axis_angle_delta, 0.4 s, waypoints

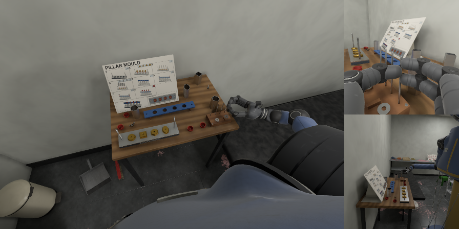R 525 -553 108, 69 73 0, 73 -69 1, 0, tips 0 -11 158, 15 7 160, -15 8 160. Head -22 53. Camera 119 -38 783, 55 -22 -80, -38 -92 -1

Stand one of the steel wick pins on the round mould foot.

position: -0.1 0.0 1.6; gripper: 0.0; thumb: 0.0 0.5 -0.3; index: 0.0 -0.4 -0.2; middle: 0.0 -0.4 -0.2
